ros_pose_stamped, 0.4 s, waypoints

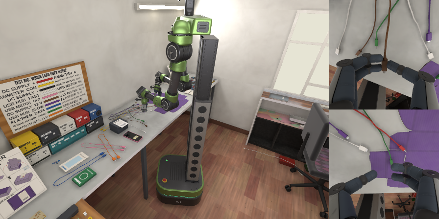R 276 -346 924, -3 -3 -100, -38 -92 4, 27, tips 0 -22 129, 12 22 131, -12 22 131. L 367 -117 902, -2 5 -100, -9 -100 -4, 7, tips 0 13 128, 12 -11 131, -12 -10 131. Base. Camera 85 1298 1757, 6 -86 -50, -100 -8 2
right_pose: {position: {x: 0.2758, y: -0.3456, z: 0.9242}, orientation: {x: 0.980, y: -0.196, z: -0.014, w: 0.018}}
right_gripper: {position: 0.0269}
right_thumb: {thumb_x: 0.0000, thumb_y: -0.0224, thumb_z: 0.1292}
right_index: {index_x: 0.0115, index_y: 0.0215, index_z: 0.1309}
right_middle: {middle_x: -0.0115, middle_y: 0.0216, middle_z: 0.1307}
left_pose: {position: {x: 0.3666, y: -0.1173, z: 0.9019}, orientation: {x: -0.999, y: 0.045, z: 0.011, w: 0.023}}
left_gripper: {position: 0.0067}
left_thumb: {thumb_x: 0.0000, thumb_y: 0.0132, thumb_z: 0.1280}
left_index: {index_x: 0.0115, index_y: -0.0108, index_z: 0.1305}
left_middle: {middle_x: -0.0115, middle_y: -0.0103, middle_z: 0.1307}
base: {forward: 0.0000, left: 0.0000, turn_left: 0.000}

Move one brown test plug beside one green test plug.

right_pose: {position: {x: 0.2761, y: -0.3456, z: 0.9241}, orientation: {x: 0.980, y: -0.196, z: -0.014, w: 0.018}}
right_gripper: {position: 0.0267}
right_thumb: {thumb_x: 0.0000, thumb_y: -0.0221, thumb_z: 0.1287}
right_index: {index_x: 0.0115, index_y: 0.0219, index_z: 0.1302}
right_middle: {middle_x: -0.0115, middle_y: 0.0218, middle_z: 0.1306}
left_pose: {position: {x: 0.3306, y: -0.1115, z: 0.8222}, orientation: {x: -0.999, y: 0.031, z: 0.010, w: 0.019}}
left_gripper: {position: 0.0000}
left_thumb: {thumb_x: 0.0000, thumb_y: 0.0082, thumb_z: 0.1260}
left_index: {index_x: 0.0115, index_y: -0.0049, index_z: 0.1275}
left_middle: {middle_x: -0.0115, middle_y: -0.0054, middle_z: 0.1277}
base: {forward: 0.0000, left: 0.0001, turn_left: 0.000}
